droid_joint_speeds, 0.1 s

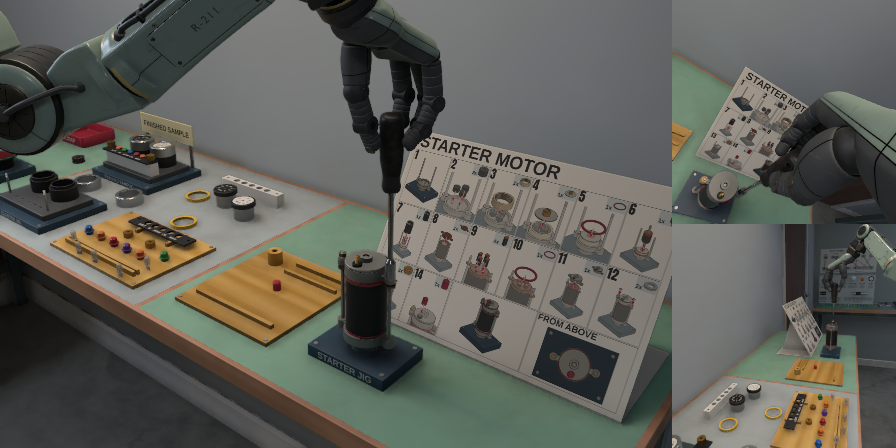R joints 1 38 88 26 -98 -37, 729 92 330, 0 -1 -100, 69 72 -1, 26, tips 18 41 148, 27 82 150, 5 89 150, -17 65 144. Torso joints 829. Base. Camera 764 -689 580, -10 90 -42, 99 11 -1

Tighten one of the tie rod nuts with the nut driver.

[0.11, 0.43, -0.86, 0.53, -0.41, -1.37, 0.78, 0.000, 0.000, 0.000, 0.000, 0.000, 0.000, 0.000, 0.000, 0.000, 0.000, 0.000, 0.000, 0.000, 0.000, 0.000, 0.00]
